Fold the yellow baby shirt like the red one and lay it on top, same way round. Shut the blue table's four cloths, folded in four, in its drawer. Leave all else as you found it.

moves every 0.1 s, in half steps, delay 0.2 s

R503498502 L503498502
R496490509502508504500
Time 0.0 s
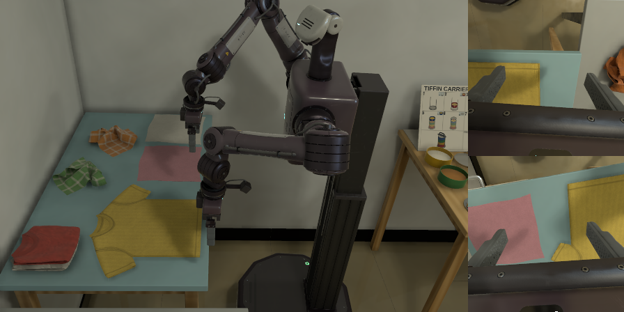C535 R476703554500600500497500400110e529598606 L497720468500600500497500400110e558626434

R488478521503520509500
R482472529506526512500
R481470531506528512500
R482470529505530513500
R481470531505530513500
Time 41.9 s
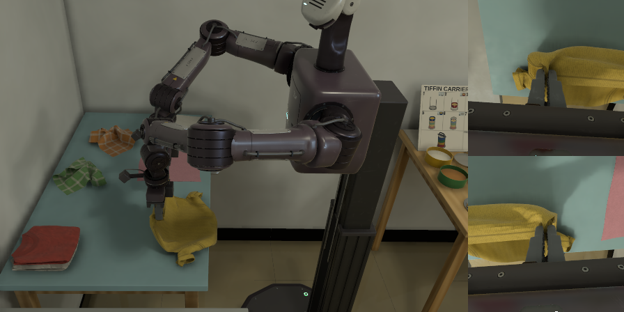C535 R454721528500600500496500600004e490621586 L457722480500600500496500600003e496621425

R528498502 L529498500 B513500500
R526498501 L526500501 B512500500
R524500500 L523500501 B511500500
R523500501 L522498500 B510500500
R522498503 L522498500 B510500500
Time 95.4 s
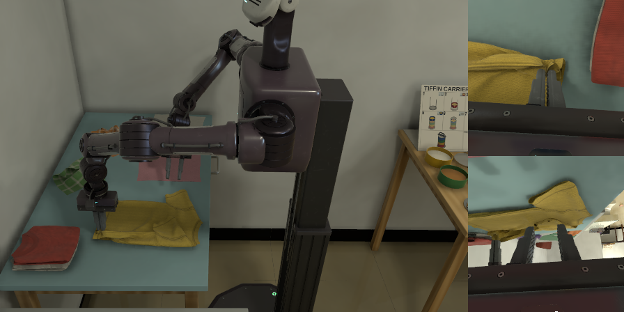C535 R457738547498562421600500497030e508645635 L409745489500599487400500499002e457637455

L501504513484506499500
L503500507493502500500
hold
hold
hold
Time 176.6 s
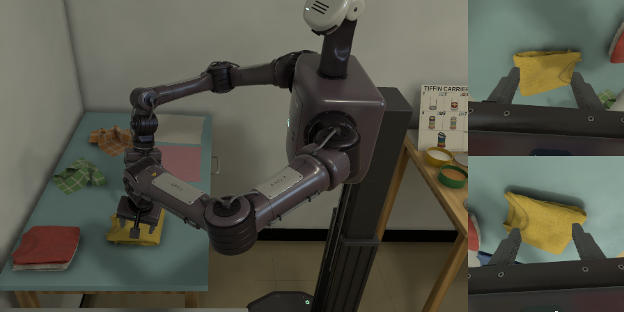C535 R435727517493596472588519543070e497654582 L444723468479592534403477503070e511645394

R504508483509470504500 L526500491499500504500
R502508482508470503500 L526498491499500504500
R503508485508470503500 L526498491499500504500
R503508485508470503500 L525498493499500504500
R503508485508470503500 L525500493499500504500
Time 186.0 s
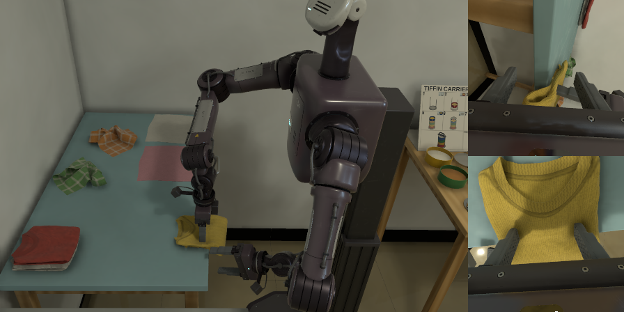C535 R488752497499600500501500600076e493654565 L499754469408530527470405501079e554689394

hold
hold
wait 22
L501500523500498500500e510514514
L500500542500496500500e521526529
L502500550499494502500e527532535
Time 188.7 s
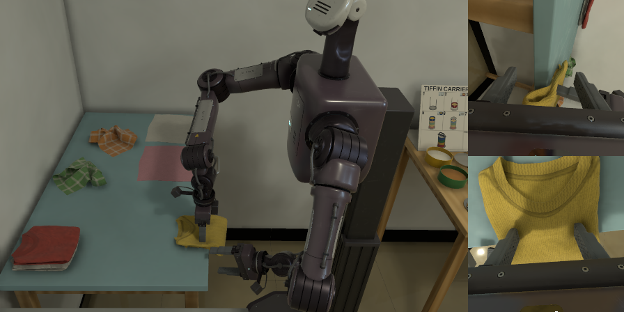C535 R488752497500600500501500600076e493654565 L498754470408529526470405501079e555690395

R505506503 L502500550e527532538
L503502548497496501500e527530538
L502502547497494501500e528528544
L502500547499494502500e529526546
R505506503 L503500546499494502500e530522545
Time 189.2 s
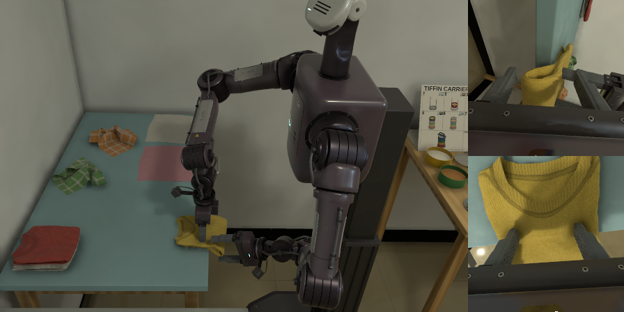C535 R488752497500600500501500600076e493654565 L498755485406529520471404501079e563699406

L500500539497494501500e531520543
L497500532497494501500e529516539
L497498529499494502500e529514539
L495498528499494502500e526512540
L486498520e509508526
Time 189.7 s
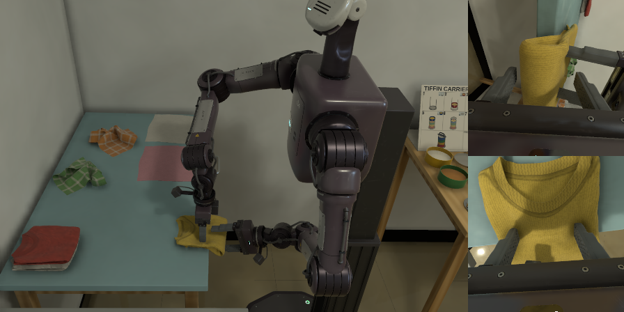C535 R488752497500600500501500600076e493654565 L498755494405528515472404500079e571704418

L480496508499500502484
L484496501
L494498501500500500468
L502496501
L502496501500500500460
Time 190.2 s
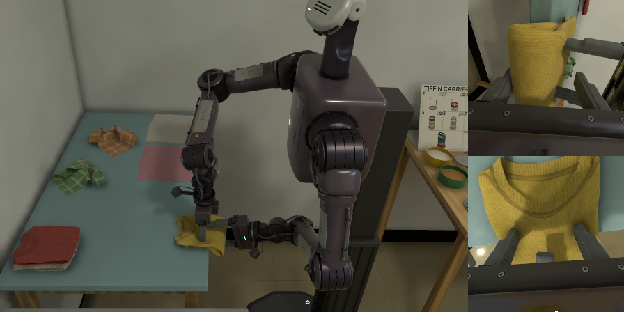C535 R488752497500600500501500600076e493654565 L494754497405528513472404501064e572705422

L503498499
L500498500500500500473
L500496500
L502496501500500500491
L502498501500500500492
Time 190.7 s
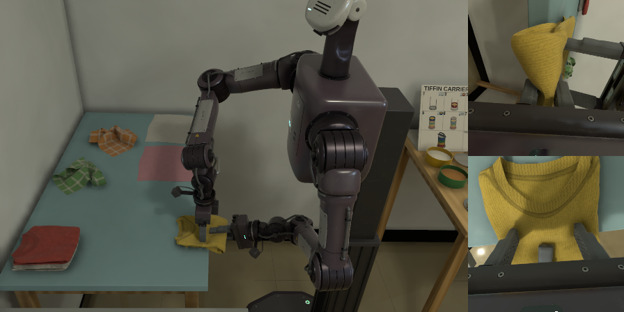C535 R488752497500600500501500600076e493654565 L494754497405528513472404501016e572705422

L502498501500500500495
L502498501500500500495
L503500499500500500495
hold
hold
hold
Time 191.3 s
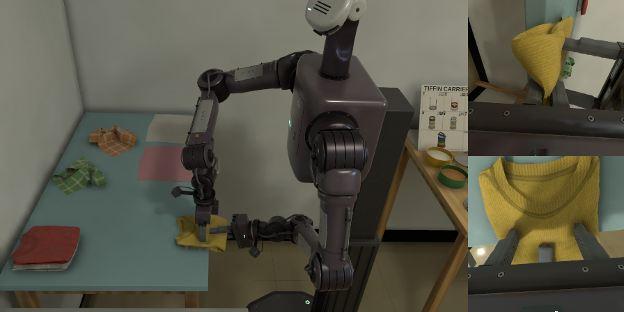C535 R488752497500600500501500600076e493654565 L494753497405527513473404500009e572705421

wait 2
R498484506 L502500501
R493464507
R487452508e491460506
R486450510500504500494e489448505
R482458522500514500495
R478468539500524500490
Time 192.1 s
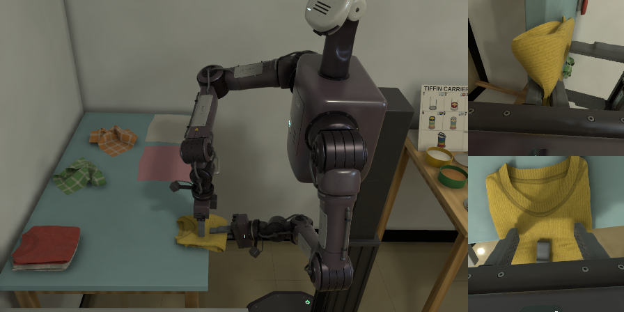C535 R486745498500600500501500600076e491647567 L494753497405527513473404501009e572705422

R475472546500530500500e504470539
R477474547500532500490e503460534
R478474546500530500500
R477472545500530500492
R475472546500530500500
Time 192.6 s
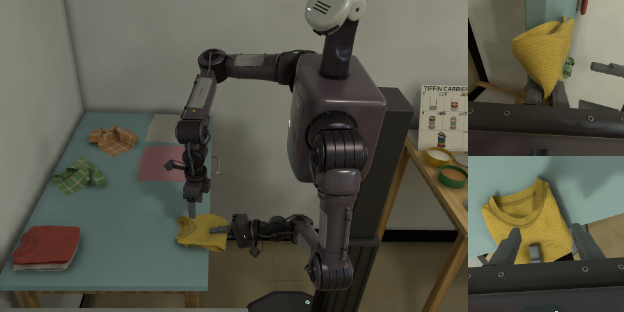C535 R480736509500600500526500597061e493639577 L494753497405527513473404501009e572706421

R475474546500530500495e510466531
R478474546500532500500e511464530
R478472543502532501494
R477474545502530501500
R477476545500530500500e516482530
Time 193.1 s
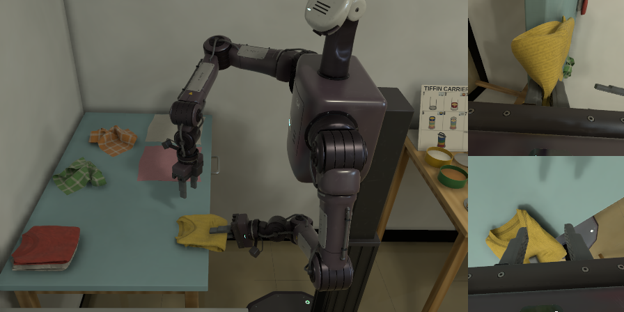C535 R473729522500600499553500585044e496632587 L494753497405527513473404501009e572705422

R483486539495528497500e517480529
R487496530490526493500e517490529
R487500525489526495500
R489502524489526495500
R489504524487528494500
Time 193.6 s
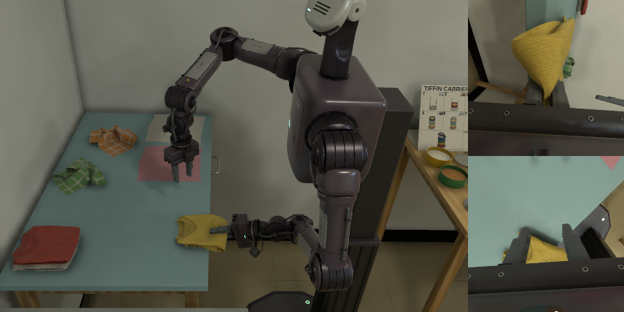C535 R467725533502600495574502567044e502629596 L494753497405527513473404501009e572705422

R487502525487528494500
R487502525489526495500
R487500523489526495500
R487502523489526495500
R487502525489526495500
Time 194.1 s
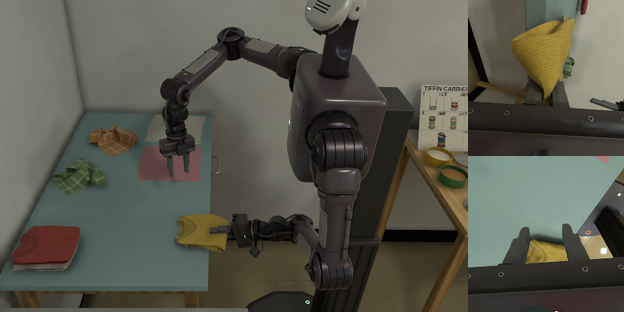C535 R463726540505598482589504545044e507632604 L494753497405527513473404501009e572705422

R487500525487526494500
R486500524487526494500
R486502524489526495500
R487500523489524495500
R494500513493516495500
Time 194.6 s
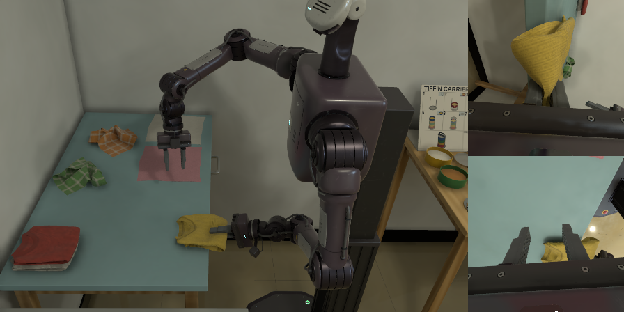C535 R459727547505595470598502521044e513635610 L494753497405527513473404501009e572705422

hold
hold
hold
hold
hold
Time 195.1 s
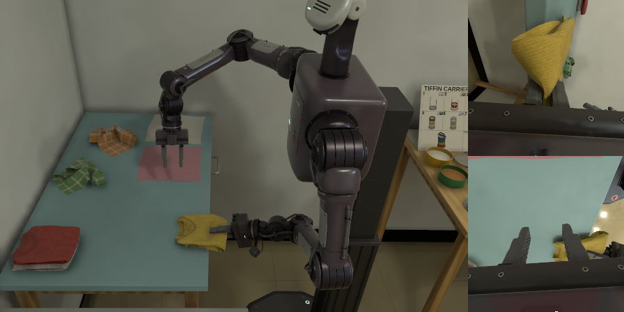C535 R458727550504594466599500511044e514636611 L494753497405527513473404501009e572705422

R501498498
hold
R502498497
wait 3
L499484497501500506500
L497466498500500510500e507500497
L497458498500500514500e517500500
L497458498501500516500e522500500
